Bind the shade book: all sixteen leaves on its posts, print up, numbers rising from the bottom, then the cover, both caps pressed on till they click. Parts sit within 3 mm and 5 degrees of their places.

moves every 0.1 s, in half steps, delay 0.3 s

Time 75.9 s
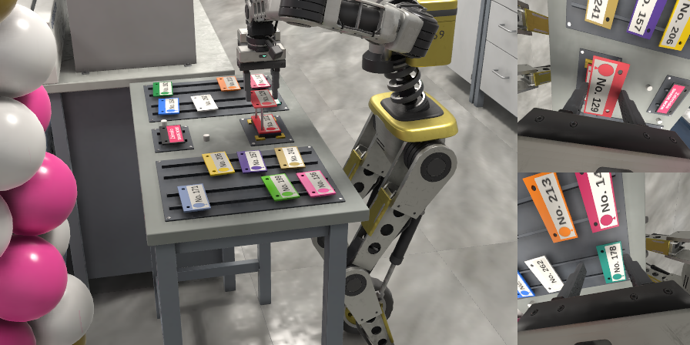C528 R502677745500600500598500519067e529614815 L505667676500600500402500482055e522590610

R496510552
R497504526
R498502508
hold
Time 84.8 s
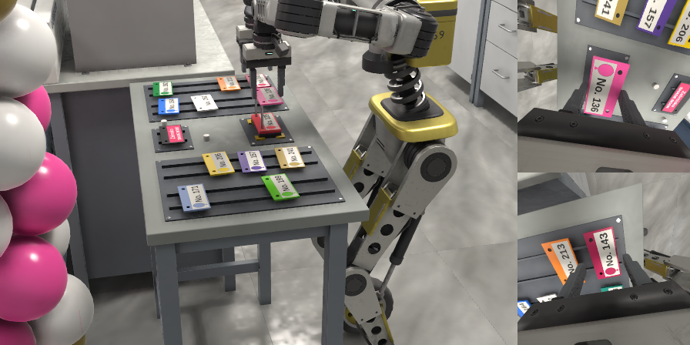C528 R500681766500600500598500520067e546617822 L507666677500600500402500481055e521597608

R502534500 L495510528
R502528498 L496512520
R500520498 L498514508
R500514500 L500520502
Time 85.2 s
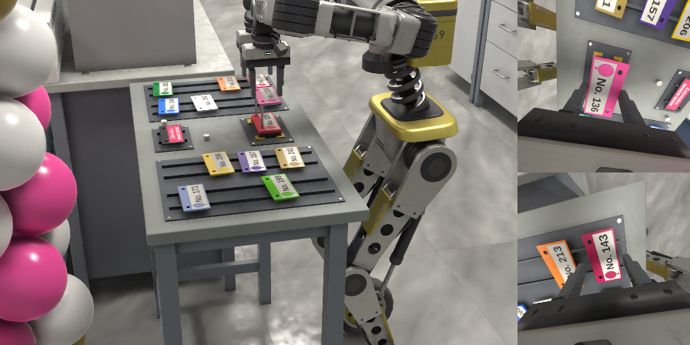C528 R501685766500600500598500520067e545618822 L506667681500600500402500482055e520597611

L500542500
R500502500 L500564500
L500568500
R500500500500500500481 L500556500
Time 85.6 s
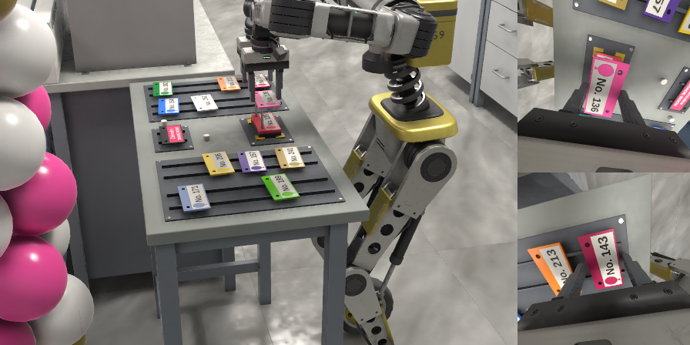C528 R501689766500600500598500520067e544618821 L505673682500600500402500482055e518600614

L500532500
L500514500500498500512
hold
hold
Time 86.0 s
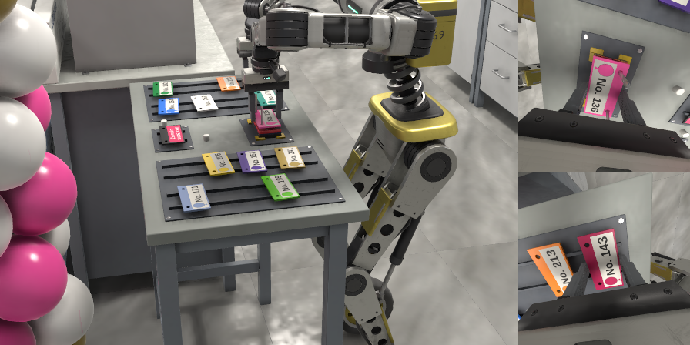C528 R501689766500600500598500520055e544618821 L505685682500600500402500482055e516607615

R500500500500500500504
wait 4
R500484498 L500484500
R502468490 L500464498
R503458462 L501438496e510462490
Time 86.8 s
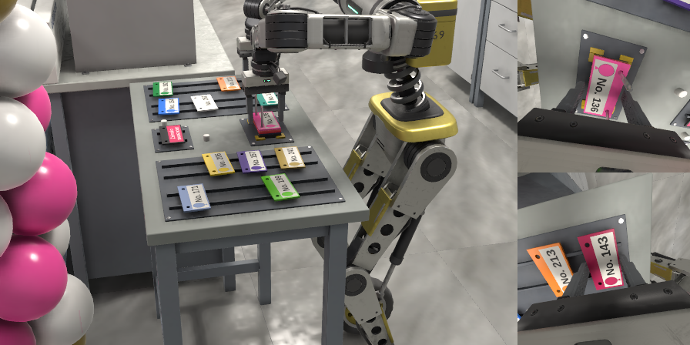C528 R501689766500600500598500520055e544618821 L505685682500600500402500481067e516607615

R503456431 L498422487500502500500e518452481
R503462411 L494430458
R504468403500500498500 L489454429
R505470399e398460438 L485484410500502500500
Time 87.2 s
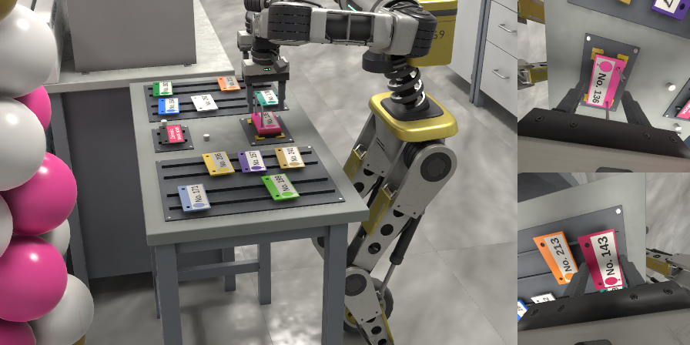C528 R501682760500600500598500520055e542617821 L505675682500600500402500481067e517603614

R505472399e402452426 L486506404
R505472401500502500500e411462422 L486522402
R505472401e420472418 L486530404500502500500
R505472401 L485534406
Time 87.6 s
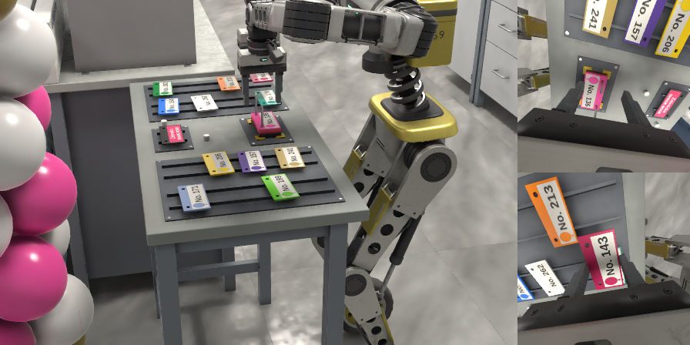C528 R502674737500600500598500520055e517609807 L503668664500600500401500483067e527598597

R505474399 L485534408498502500500
R505480399 L485536408498502500500
R505486399 L486532414
R505492399498502500500e465488398 L490524433
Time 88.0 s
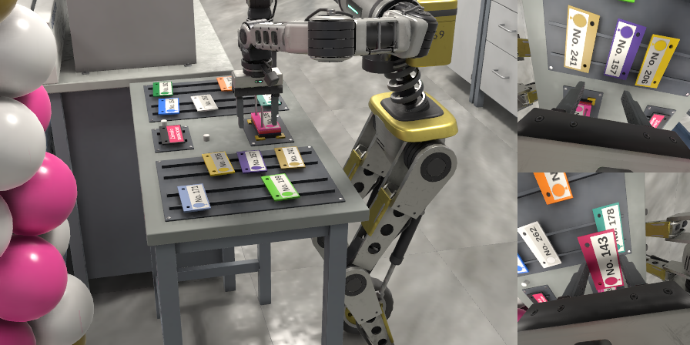C528 R503669716500600501598500519055e501604787 L500675643500600500401500484067e538604584

R504494405e476488404 L492516456
R502496427 L496508479
R501498451
R500500478
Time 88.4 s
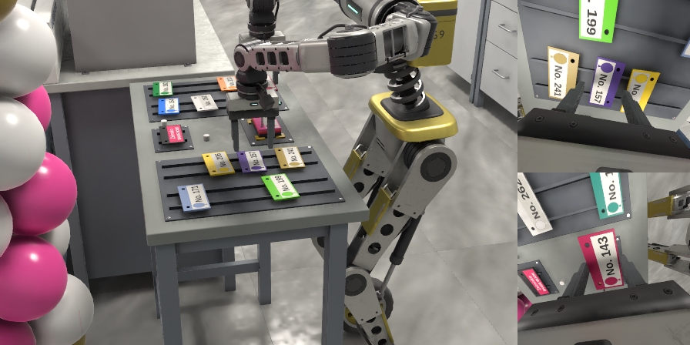C528 R504667697500600501598499518055e494602770 L497680629500600500401500485067e545607579

L500500502500502500500
hold
L500500500500500500500
R500500498 L500502500500500500497
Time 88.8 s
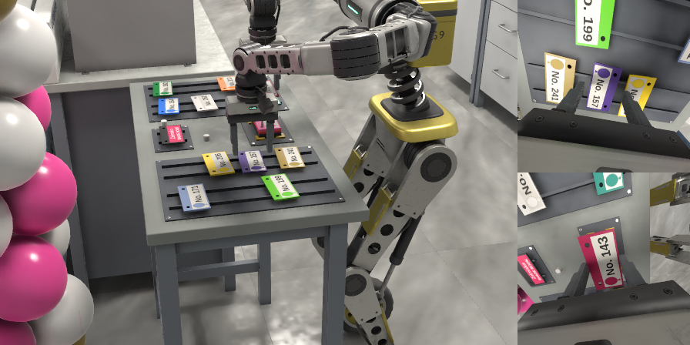C528 R504666688500600500598500518055e492601758 L497681628500600500401500485067e546608578

R503504486 L500514500
R505508474 L500530500
R505512474 L500534500e493506503
R503514484 L500528500
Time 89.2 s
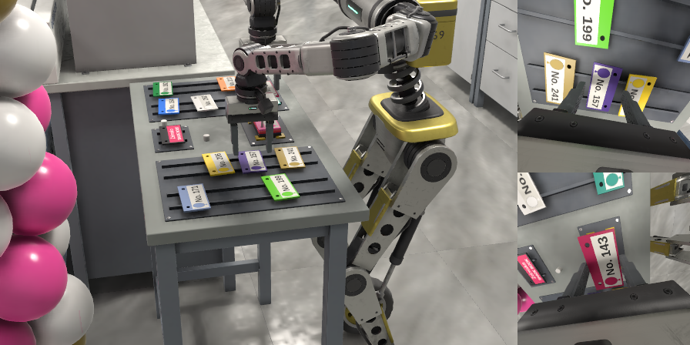C528 R505667687500600500598500518055e492601757 L497682628500600500401500486064e546608578

R503516493 L500518500
R500522498 L500514500
R500540500
R500560500
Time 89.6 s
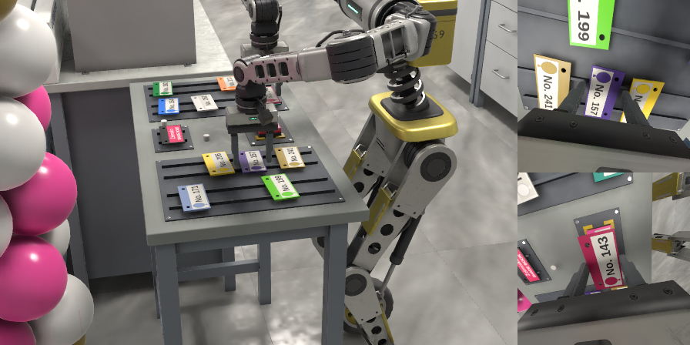C528 R505669683500600500598500518055e491602753 L497688628500600500401500486064e544609578

R500562500
R500550500 L500500500500500500484
R500530500
R500514500500500502512
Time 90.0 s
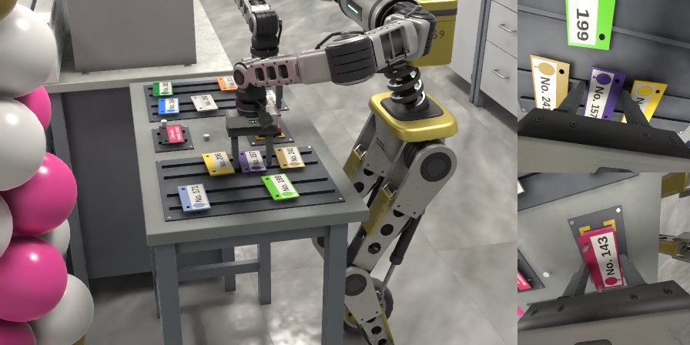C528 R505680683500600500598500518055e490608751 L497689628500600500401500486064e544610578

hold
hold
hold
L500500500500500500504
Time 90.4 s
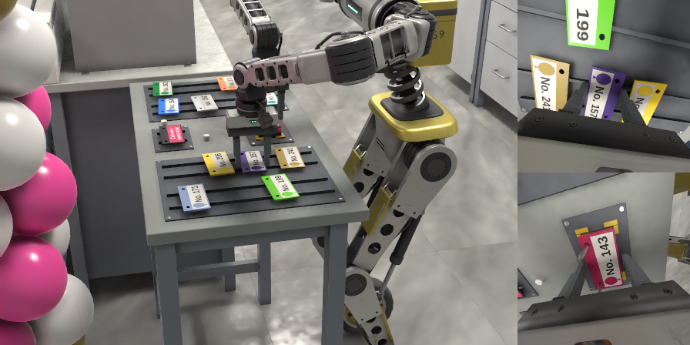C528 R506685683500600500598500518067e490611751 L497689628500600500401500486055e544610578

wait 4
R500482500 L500490500
R498460502 L500478500
R489434506 L500468500
R475420514 L502464502
R448436529500502498500 L502458509
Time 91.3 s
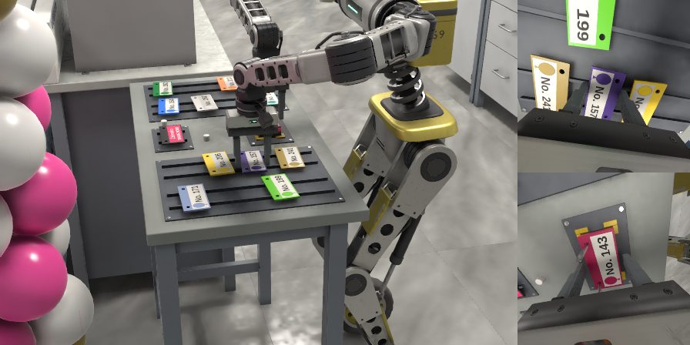C528 R505682683500600500598500518067e490608751 L497687628500600500401500485055e545610578

R422464544500504498500 L503452517
R409490552 L505450536
R405504551500502500500e508504544 L512452555500498500500
R407514551502504500500 L518460579
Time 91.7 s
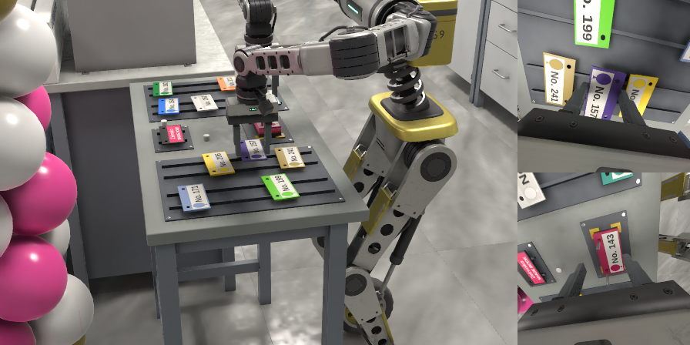C528 R497668687500600500599500517067e492603760 L497679629500600500401500486055e545606578

R407518551 L521470594500498500500e453470544
R407526551500504502500 L522478600500498498500e444472557
R407528551 L523486602500496498500e443478562
R409528550500504502500 L523492604e444484569
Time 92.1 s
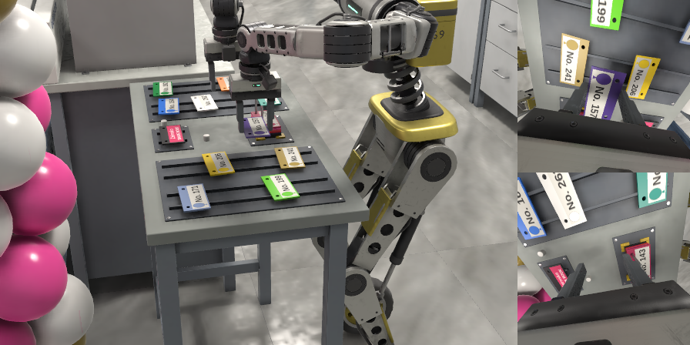C528 R477669698501600500599499515067e493605769 L500670642500600500401500485055e538601585

R409530550 L522496598502498500500
R409528548500502500500 L518496577502498500500
R416526545500502500500 L511498551
R434520534 L506500523
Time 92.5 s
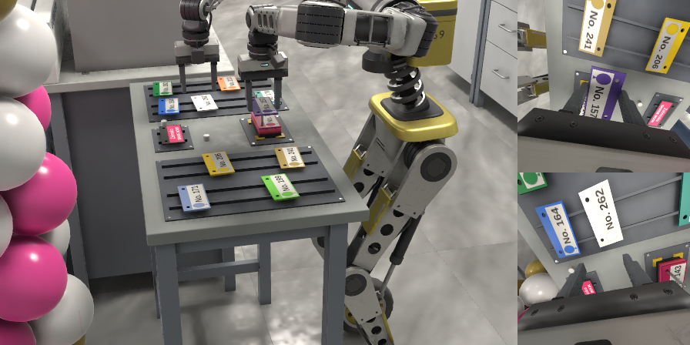C528 R457675709500600500599500512067e493610771 L505667664500600499402500482055e526597599

R455514524502502502500
R478506510 L500500500
hold
R500500500
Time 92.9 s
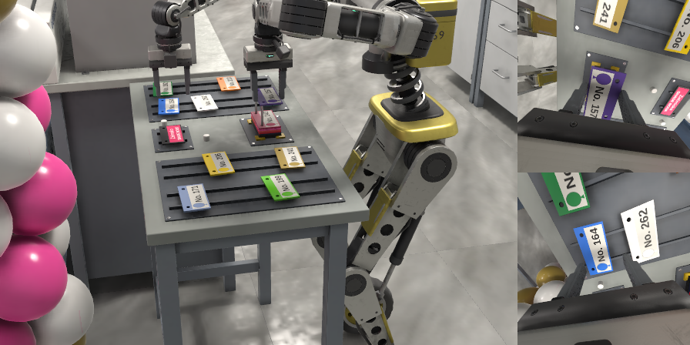C528 R441680718501600500599499511067e492614768 L507667674500600500402500481055e523596605

hold
R500502500 L500500502
R500516498 L497502514
R502532500 L495506526
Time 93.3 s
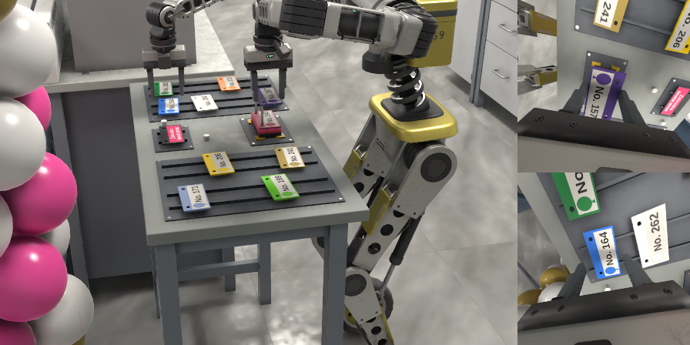C528 R440681719500600500599500511067e492614767 L507667674500600500402500482055e523596605

R502536502 L495508526
R502530502 L497510518
R502520500 L498514508
R500514498 L500520502
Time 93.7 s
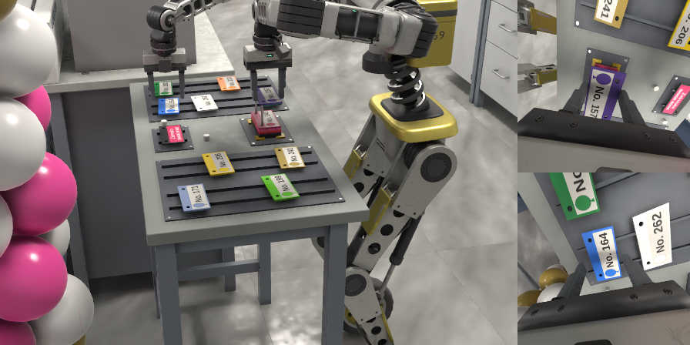C528 R440685719500600500599500511067e492617767 L507667677500600500402500482055e521597609

L500538500
L500556500
L500558500
R500500502500500500481 L500546500
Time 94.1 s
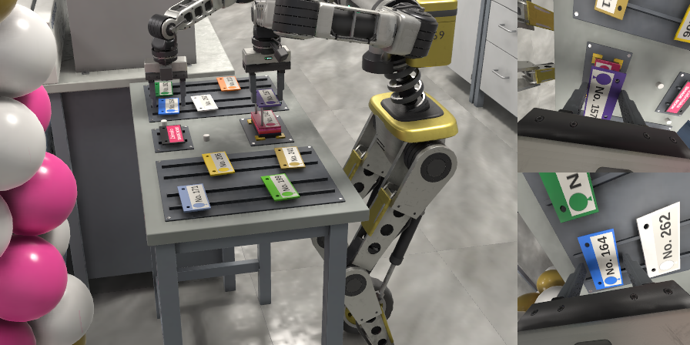C528 R440689719500600500599500511067e492618767 L506671679500600500402500482055e519600610

L500528500
R500500500 L500514498500500500512
hold
L500500500
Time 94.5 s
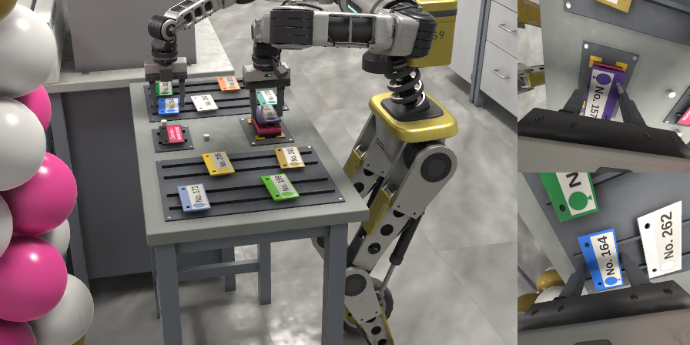C528 R440689719500600500599500511055e492618767 L506682679500600500402500482055e518605611

R500500500500500500504
hold
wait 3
R504482499 L500482500
R511462494 L500460498e507472497
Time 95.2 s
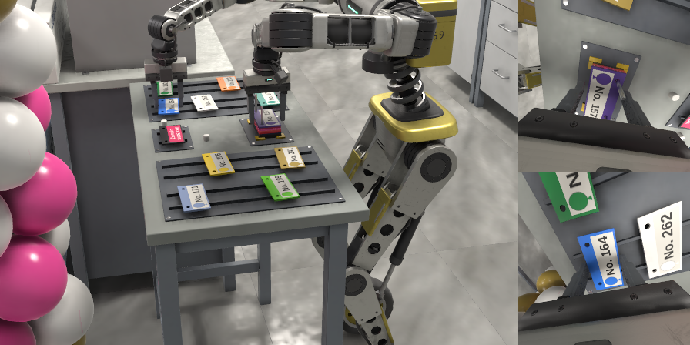C528 R440689719500600500599500511055e492618767 L506683679500600500402500482067e518605611

R534452484498498500500 L496434491e514458489
R558456472 L490422476
R574462465500498500500 L476440446
R577466462500496500500 L464472420
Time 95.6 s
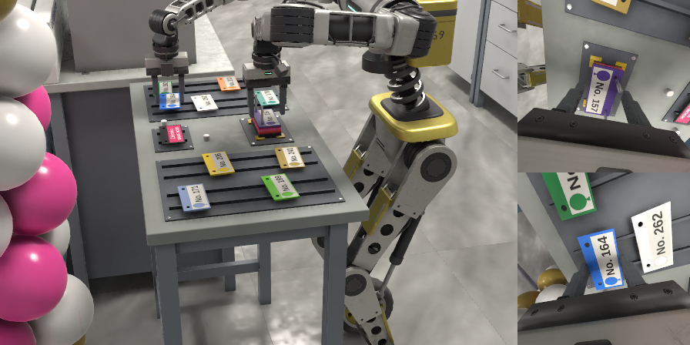C528 R443683717500600500599500511055e492615769 L506675678500600500402500482067e519600610

R577470462e503474505 L457500404
R579472462500498498500e502472498 L456512402498498500500
R580470462500498498500 L456516402
R580470462500496498500 L457518404
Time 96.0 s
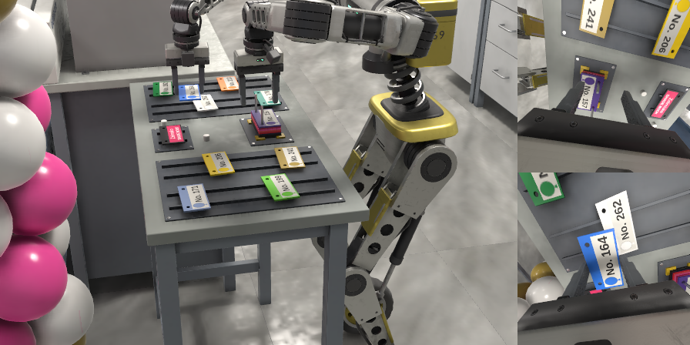C528 R459675710499600500599501513055e494610773 L499667663500600501402500482067e527598598

R579474460 L457518404
R579478460 L457518404
R581484460500498498500 L457518404500498500500e528510473
R583488461500496500500 L455518404
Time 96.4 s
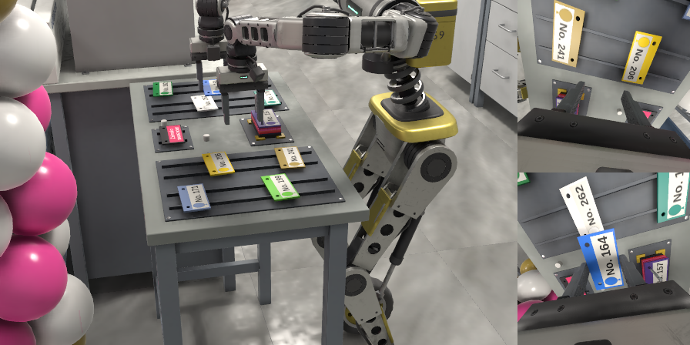C528 R476669702500600500599500515055e494605771 L490671642500600500402500481067e535603587

R583494459500496500500 L455516404
R579498460 L457518404
R565498468500498498500 L457518404
R547498478 L455518404500498502500
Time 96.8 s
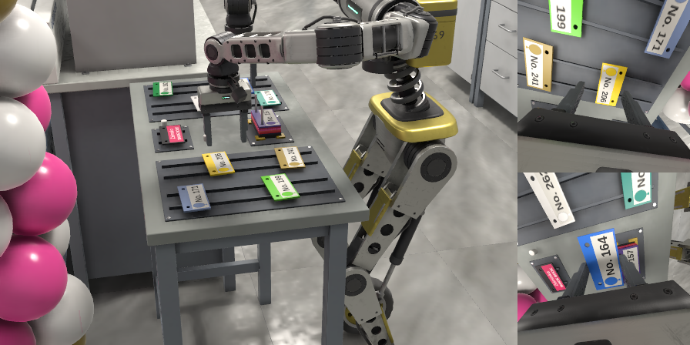C528 R492667694499600500599501517055e493602767 L481674624501600500402501480067e539605583

R525500488 L457518406
L460516413
L468512431
L478508453
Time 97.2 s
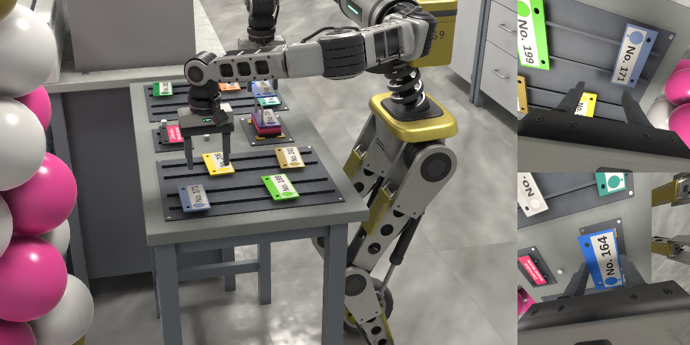C528 R504666688500600500598500518055e492601759 L472678603500600501402500479067e540609582

L488502479
hold
hold
L500500500
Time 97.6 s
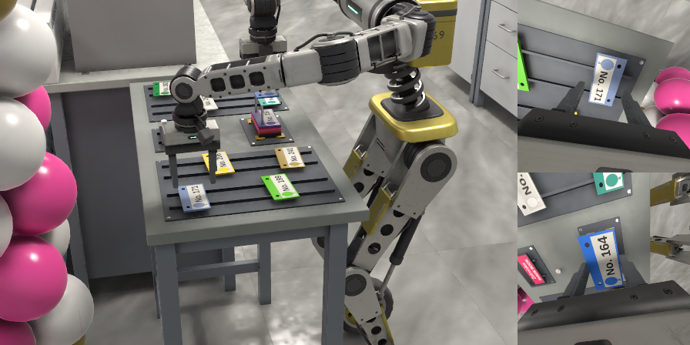C528 R504666688500600500598500518055e492601758 L466681590500600501402500479067e537613584

R500500498 L500504500
R503504486 L500516500
R505508472 L500530500
R505512474 L498532500
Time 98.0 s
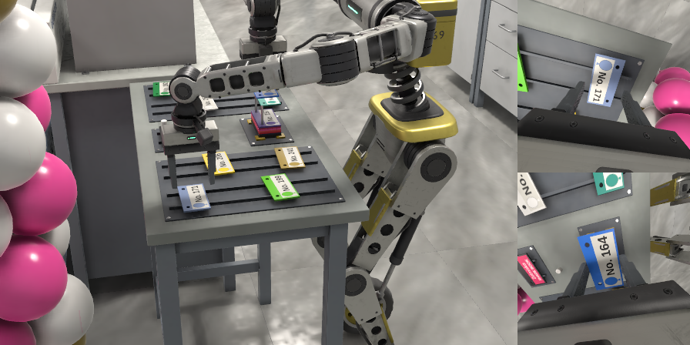C528 R504666688500600500598500518055e492601758 L466681590500600500402500479067e537612584

R503514482 L500528500
R503516493 L500520500
R500520498 L500514500
R500536500
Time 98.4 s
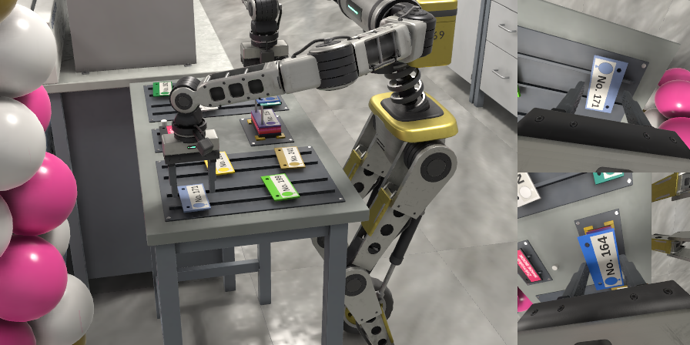C528 R505668683500600500598500518055e491602754 L466686590500600500402500479067e536615584

R500552500e497518493
R500552500e497518493 Le496494501
R500542500 L500500500500500500481
R500526500
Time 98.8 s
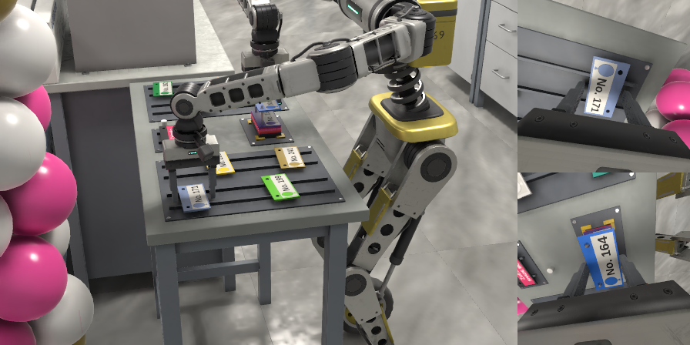C528 R506676683500600500598500518055e490606751 L466689590500600500402500479067e536616584

R500512500500500500512 L500500500
R500504500
hold
L500500500500500500504
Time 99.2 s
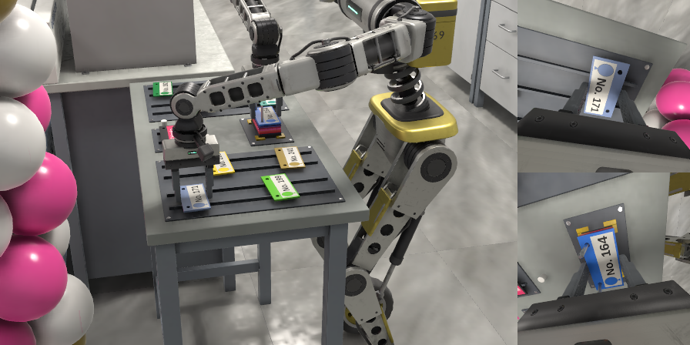C528 R506682683500600500598500518062e490609751 L466689590500600500402500479055e536616585

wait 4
R500482500 L501482504
R500460502 L506464511
R501434516 L519456540
R502424533 L533462571
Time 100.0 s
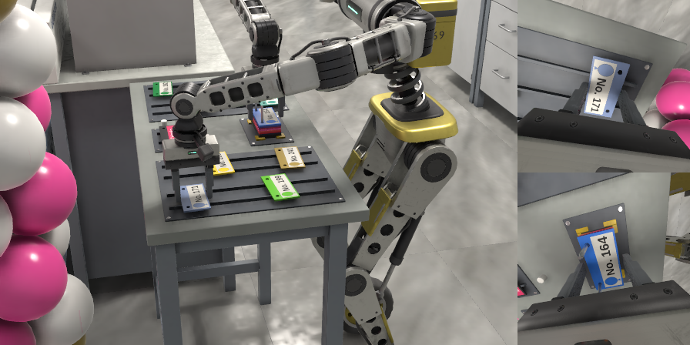C528 R506682683500600500598500518067e490608751 L466689590500600500402500479055e536615584

R502446565 L540466589
R500480594 L543472596
R500508606500500500500 L544476598
R502524606 L546476598500502498500
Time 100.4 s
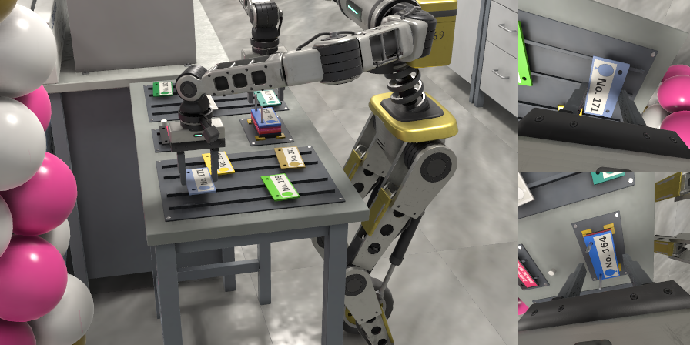C528 R506670686500600500598500518067e491602756 L470681598500600500402500479055e539611582

R503534602e541518604 L547476596e490478510
R501538600 L545478596e484474517
R501538600 L544478598
R502538596 L544478598
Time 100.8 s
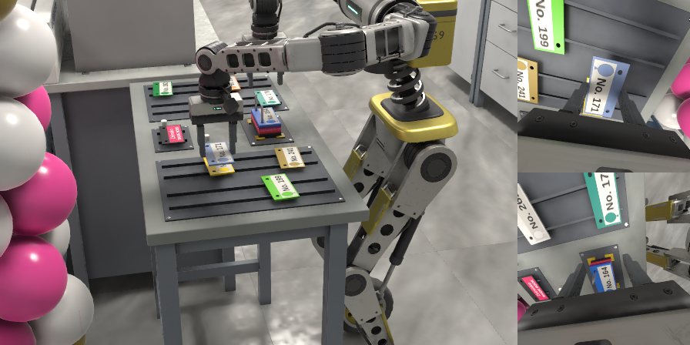C528 R506670707500600499598500518067e497603778 L479675619500600500402500480055e540607582

R502528574 L544478598
R501518549 L545480596
R499510524 L545486596500502500500
L544490598
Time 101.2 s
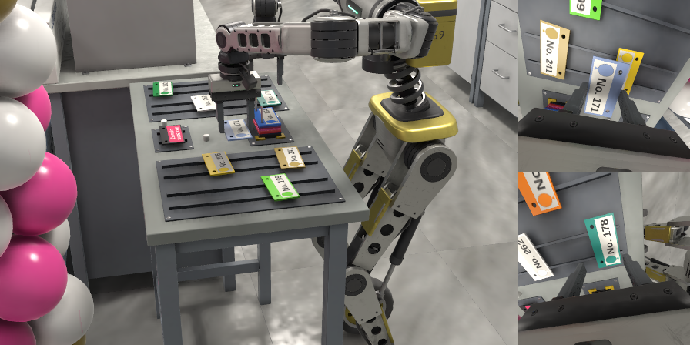C528 R506679731500600499598500518067e512610803 L490670642500600500402500480055e534601588

R500500500 L544494598e460480562
L543496594
L535498574
L524500547
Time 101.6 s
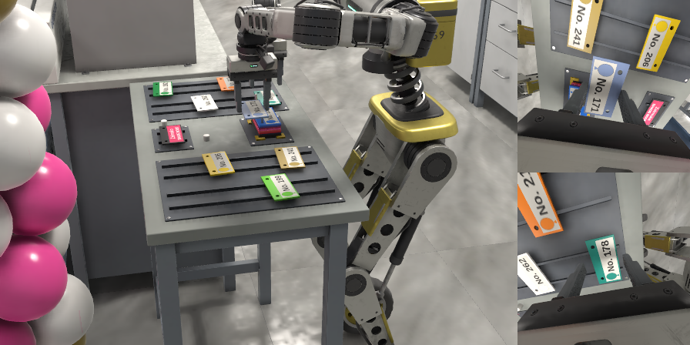C528 R506681735500600500598500518067e515611805 L500667663500600499402500481055e526597600

L510500522
hold
hold
L500500500
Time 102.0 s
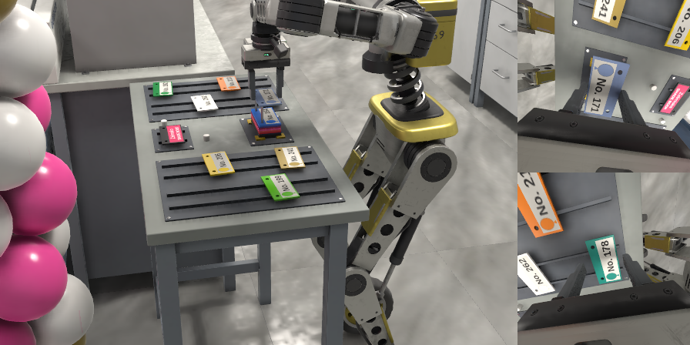C528 R506681735500600500598500518067e515611805 L506667676500600499402500481055e521596608

R500502500 L500500502
R500516500 L497502514500502500500
R502532500 L495506526
R500536500 L495510526
R502530500 L497510518
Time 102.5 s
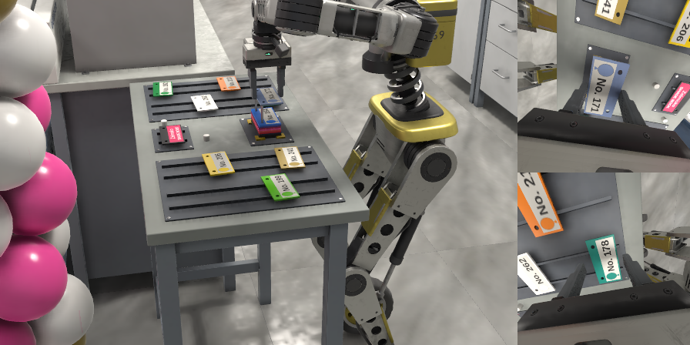C528 R506681735500600500598500518067e515611805 L507667677500600500402500481055e521596609

R500520500 L497514507
R500512500 L500520502
R500506500 L500534500
R500502500 L500548500
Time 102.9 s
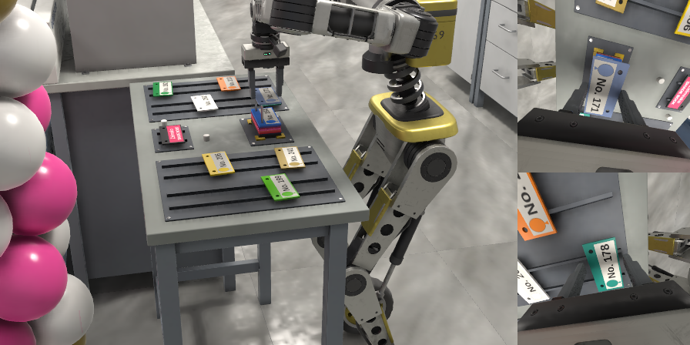C528 R507688735500600500598500518067e514615804 L505669682500600500402500482055e518597614

L500548500
R500500500500498500481 L500538500
L500524500
R500500500500500500500 L500512500500500500512
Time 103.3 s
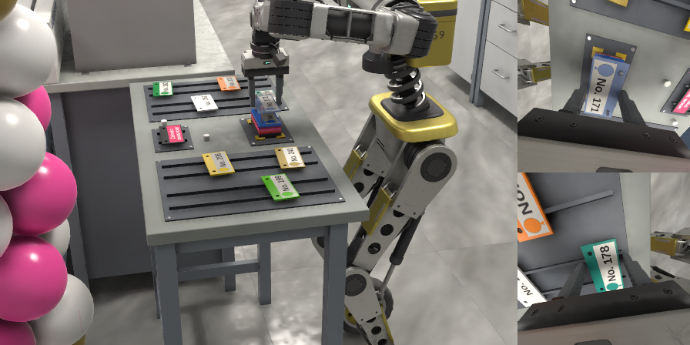C528 R507689735500600500598500518067e514615804 L505677682500600500402500482055e517602615

hold
hold
hold
R500500500500500500504
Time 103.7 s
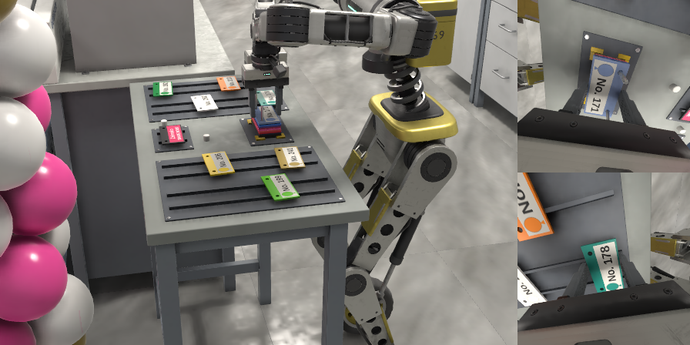C528 R507689735500600500598500519055e514615804 L505681682500600500402500482055e516604615

hold
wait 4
R500484500e502484502 L500484500
R500468500 L500464498
R499450496 L501440486
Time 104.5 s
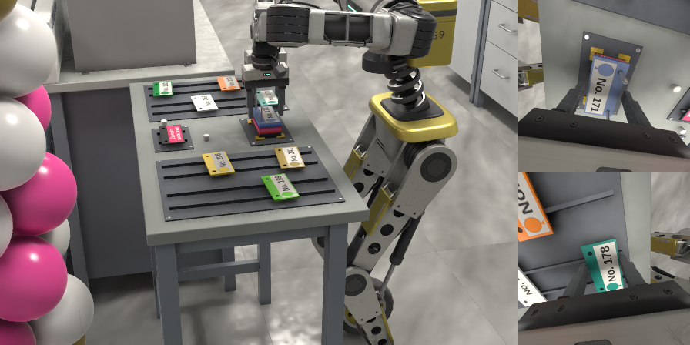C528 R507689735500600500598500519055e514615804 L505681682500600500402500482067e516604615

R501438486 L502430470
R499436465 L506448438500498500500e538468440
R496440444 L509478412e550482420
R494452424 L507500400500498498500
